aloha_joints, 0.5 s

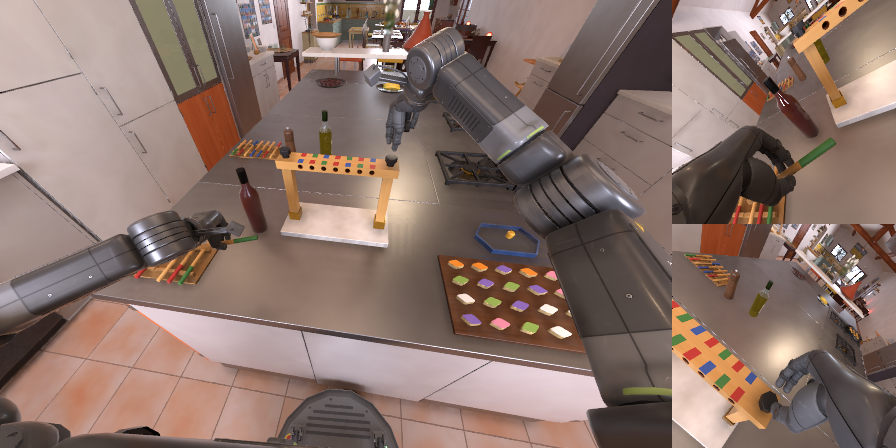R joints 92 17 -63 60 56 -84 34, 655 -111 335, 0 0 -100, 100 5 0, 20, tips 15 29 124, 24 64 125, 7 65 126, -10 40 66, -21 39 60. L joints 39 70 -45 132 31 -80 71, 429 319 163, 18 6 -98, -95 -26 -19, 7, tips 15 -34 124, 24 -56 126, 7 -56 125, -10 -43 56, -22 -42 50. Torso joints 390. Base. Head 4 45. Camera 73 7 604, 70 4 -71, 6 -100 0
[0.684, 1.230, -0.789, 2.303, 0.536, -1.399, 1.235, 0.07, 0.015, -0.034, 0.124, 0.024, -0.056, 0.126, 0.007, -0.056, 0.125, -0.010, -0.043, 0.056, -0.022, -0.042, 0.050, 1.606, 0.291, -1.105, 1.048, 0.970, -1.470, 0.599, 0.21, 0.015, 0.029, 0.124, 0.024, 0.064, 0.125, 0.007, 0.065, 0.126, -0.010, 0.040, 0.066, -0.021, 0.039, 0.060, 0.390, 0.000, 0.000, 0.000, 0.063, 0.786]

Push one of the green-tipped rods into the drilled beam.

[0.943, 0.980, -0.828, 2.222, 0.913, -1.245, 0.652, 0.00, 0.016, -0.047, 0.120, 0.023, -0.050, 0.123, 0.006, -0.050, 0.122, -0.010, -0.043, 0.056, -0.021, -0.042, 0.051, 1.604, 0.292, -1.106, 1.051, 0.969, -1.470, 0.600, 0.21, 0.015, 0.029, 0.125, 0.024, 0.065, 0.125, 0.007, 0.065, 0.125, -0.010, 0.040, 0.066, -0.021, 0.039, 0.059, 0.390, 0.000, 0.000, 0.000, 0.060, 0.786]
